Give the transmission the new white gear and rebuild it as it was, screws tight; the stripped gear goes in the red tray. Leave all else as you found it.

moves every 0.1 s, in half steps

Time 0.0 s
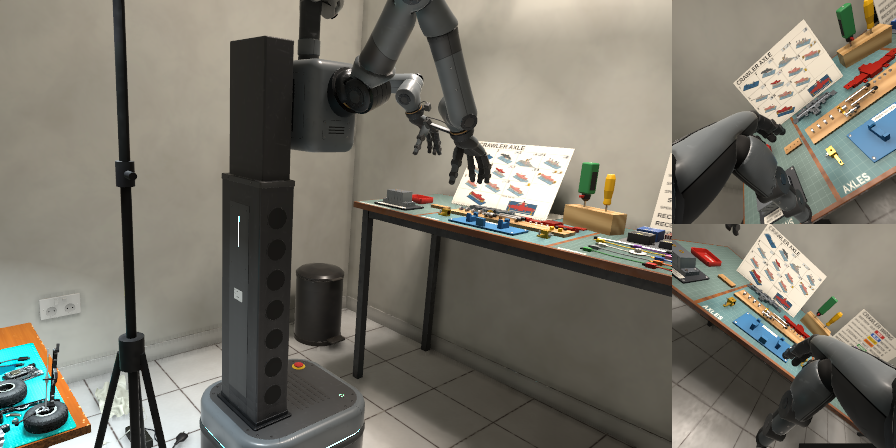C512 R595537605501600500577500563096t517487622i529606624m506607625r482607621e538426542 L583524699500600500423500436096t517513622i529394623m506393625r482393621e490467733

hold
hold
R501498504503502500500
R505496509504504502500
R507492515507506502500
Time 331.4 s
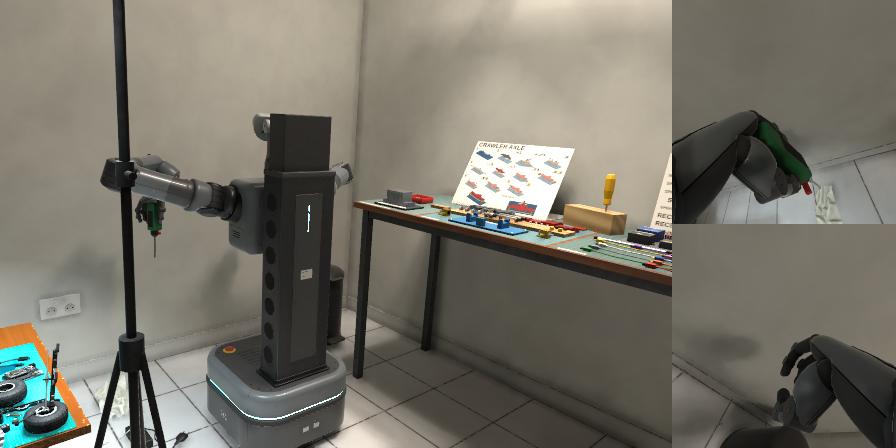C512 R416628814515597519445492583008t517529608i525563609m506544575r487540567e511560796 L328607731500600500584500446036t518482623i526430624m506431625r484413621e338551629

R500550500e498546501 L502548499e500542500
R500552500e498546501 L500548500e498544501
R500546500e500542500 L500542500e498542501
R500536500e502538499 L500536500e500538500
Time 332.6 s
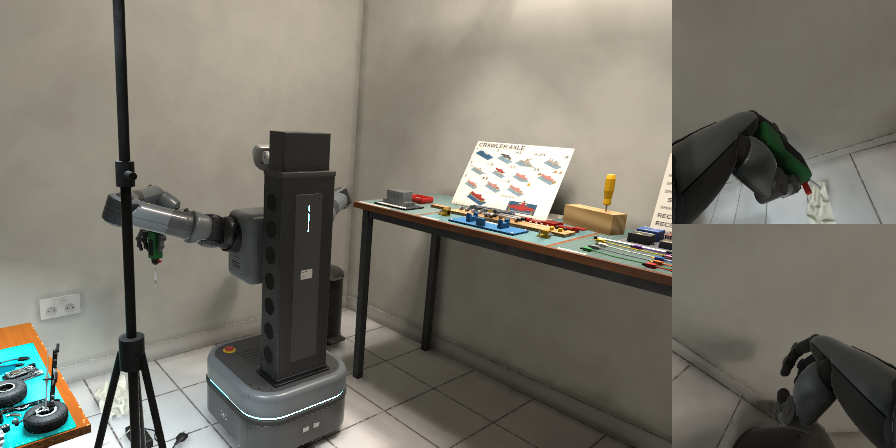C512 R416656814515597519445492583008t517529608i525563609m506544575r487540567e511588796 L328635731500600500584500446036t518482623i526430624m506431625r484413621e338578629

R502542499e500542500 L502540499e500542500
R500540500e500540500 L500538500e500542500
R500538500e502540499 L500536500e500540500
R500540500e500542500 L500538500e500540500
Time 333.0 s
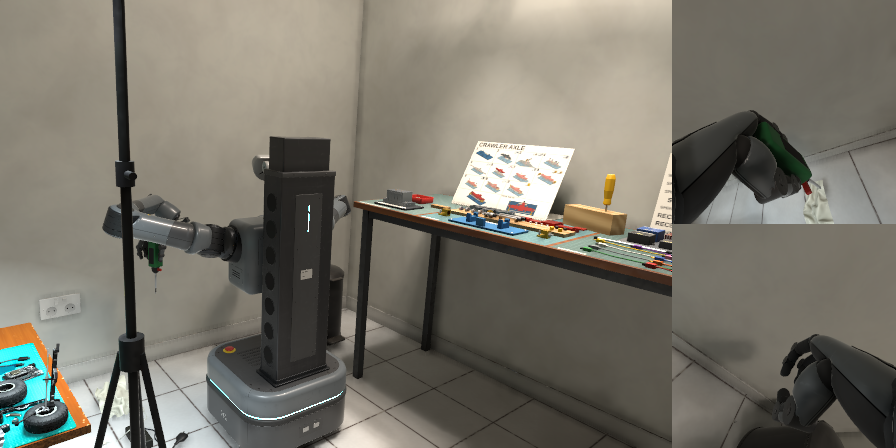C512 R416664814515597519445492583008t517529608i525563609m506544575r487540567e511597796 L328643731500600500584500446036t518482623i526430624m506431625r484413621e338586629

R502540499e500540500 L500538500e500540500
R500538500e500538500 L500536500e500538500
R500540500e500538500 L500536500e500538500
R500542500e500540500 L500538500e500540500
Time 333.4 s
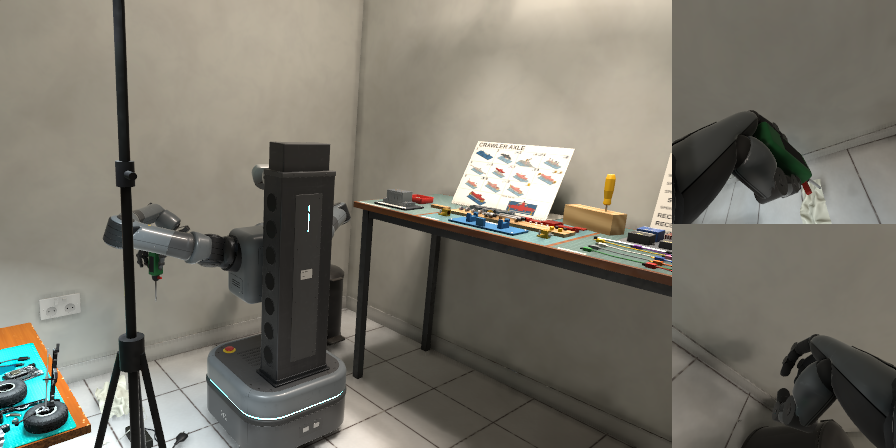C512 R416673814515597519445492583008t517529608i525563609m506544575r487540567e511605796 L328653731500600500584500446036t518482623i526430624m506431625r484413621e338595629

R500540500e500542500 L502540499e500540500
R500536500e502538499 L502534499e500538500
R502534499e502536499 L500532500e500536500
R502536499e502536499 L500534500e500536500
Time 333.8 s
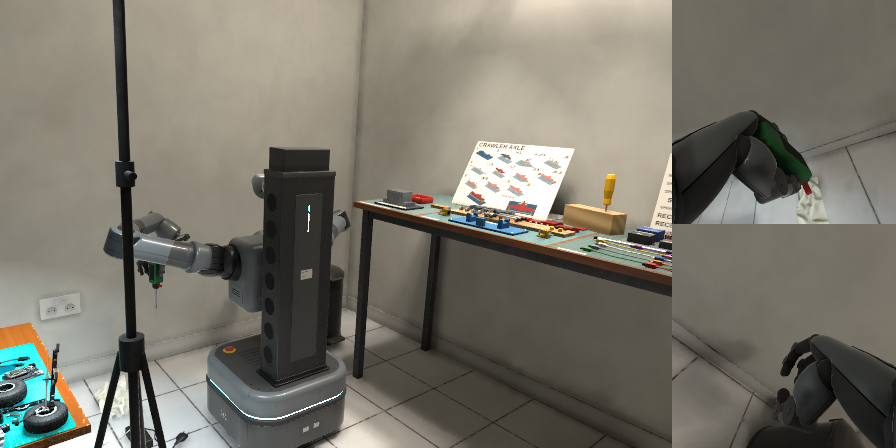C512 R416681813515597519445492583008t517529608i525563609m506544575r487540567e511614796 L328661730500600500584500446036t518482623i526430624m506431625r484413621e338603629

R500538500e500538500 L501536502e500538500
R500540500e500540500 L500538500e500540500
R500540500e500540500 L500536500e500540500
R500536500e502538499 L500534500e500538500
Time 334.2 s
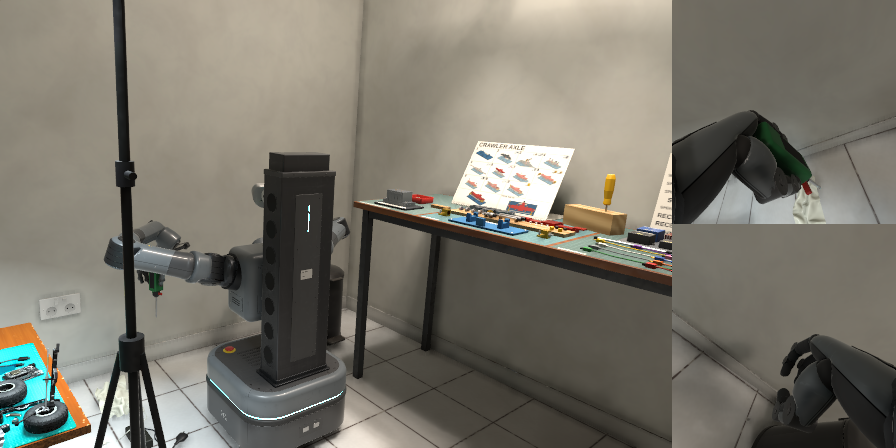C512 R416690813515597519445492583008t517529608i525563609m506544575r487540567e511622796 L328669731500600500584500446036t518482623i526430624m506431625r484413621e338612629

R500530500e502536499 L500528500e502538499
R500520500e502528499 L500520500e502532499
R500512500e502516499 L500510500e502518499
hold
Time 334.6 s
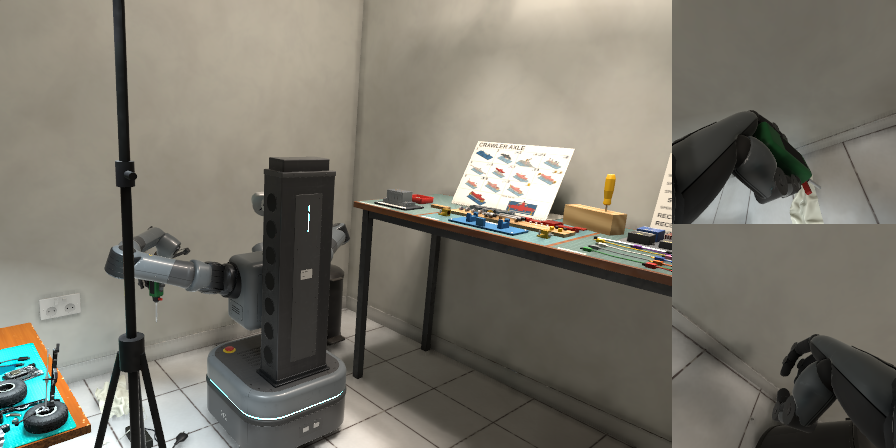C512 R416695814515597519445492583008t517529608i525563609m506544575r487540567e511628796 L328674731500600500584500446036t518482623i526430624m506431625r484413621e338618628

L502500499
hold
hold
hold
